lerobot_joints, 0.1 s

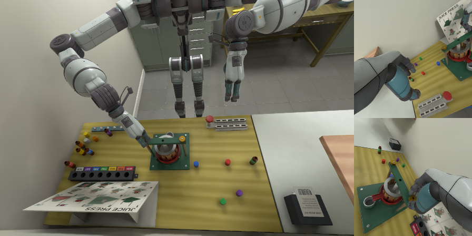R joints 88 55 -86 101 81 -51 8, 709 -201 241, 0 1 -100, 77 64 0, 17, tips 21 40 152, 33 76 154, 9 77 154. L joints 114 64 -103 133 62 -74 74, 548 206 351, 1 0 -100, -100 1 -1, 59, tips 21 -18 153, 34 -98 155, 9 -98 155. Torso joints 571. Base. Camera 1045 54 899, -55 -12 -82, -2 99 -13
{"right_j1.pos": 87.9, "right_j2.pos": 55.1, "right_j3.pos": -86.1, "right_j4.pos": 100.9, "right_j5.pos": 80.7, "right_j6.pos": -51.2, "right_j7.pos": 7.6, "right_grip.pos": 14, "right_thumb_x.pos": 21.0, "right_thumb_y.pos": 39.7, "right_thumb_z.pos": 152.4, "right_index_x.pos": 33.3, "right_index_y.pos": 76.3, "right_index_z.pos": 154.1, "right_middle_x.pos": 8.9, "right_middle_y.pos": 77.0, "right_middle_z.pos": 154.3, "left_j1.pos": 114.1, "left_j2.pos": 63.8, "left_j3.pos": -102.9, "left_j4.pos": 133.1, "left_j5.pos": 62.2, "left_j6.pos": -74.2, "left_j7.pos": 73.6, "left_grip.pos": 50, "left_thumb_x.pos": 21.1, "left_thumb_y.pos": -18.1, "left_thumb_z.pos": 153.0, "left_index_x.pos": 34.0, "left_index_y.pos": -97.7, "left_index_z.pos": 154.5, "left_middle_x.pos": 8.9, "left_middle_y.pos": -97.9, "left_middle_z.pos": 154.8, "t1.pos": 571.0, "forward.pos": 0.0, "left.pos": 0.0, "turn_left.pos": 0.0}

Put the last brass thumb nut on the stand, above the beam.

{"right_j1.pos": 87.5, "right_j2.pos": 55.1, "right_j3.pos": -86.2, "right_j4.pos": 100.9, "right_j5.pos": 80.4, "right_j6.pos": -50.9, "right_j7.pos": 7.7, "right_grip.pos": 1, "right_thumb_x.pos": 21.8, "right_thumb_y.pos": 62.7, "right_thumb_z.pos": 144.4, "right_index_x.pos": 31.4, "right_index_y.pos": 65.4, "right_index_z.pos": 150.5, "right_middle_x.pos": 8.0, "right_middle_y.pos": 63.9, "right_middle_z.pos": 148.4, "left_j1.pos": 114.1, "left_j2.pos": 63.8, "left_j3.pos": -102.9, "left_j4.pos": 133.1, "left_j5.pos": 62.2, "left_j6.pos": -74.2, "left_j7.pos": 73.6, "left_grip.pos": 50, "left_thumb_x.pos": 21.2, "left_thumb_y.pos": -17.9, "left_thumb_z.pos": 153.0, "left_index_x.pos": 34.0, "left_index_y.pos": -97.8, "left_index_z.pos": 154.5, "left_middle_x.pos": 8.8, "left_middle_y.pos": -97.4, "left_middle_z.pos": 154.7, "t1.pos": 571.0, "forward.pos": -0.1, "left.pos": 0.0, "turn_left.pos": 0.0}
